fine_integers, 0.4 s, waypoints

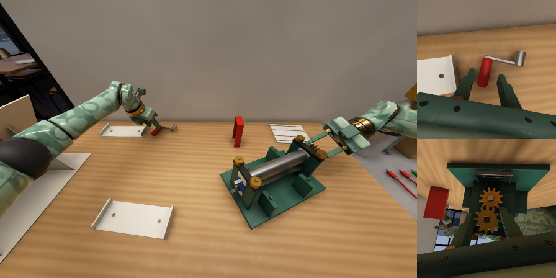R 523 -348 105, -16 82 -55, -87 -38 -31, 48. L 726 267 52, 39 -15 -91, -34 -94 1, 42. Base. Head 1 42. Camera 199 1 447, 74 1 -67, 1 -100 0
52295,-34831,10462,-19884,10815,7810,4764,72618,26720,5212,29435,-5137,6413,4171,0,0,0,122,7374

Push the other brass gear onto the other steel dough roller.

52093,-34634,10462,-19990,11213,8206,3930,72641,26726,5259,29434,-5358,6359,4171,-11,-5,-11,5,7380
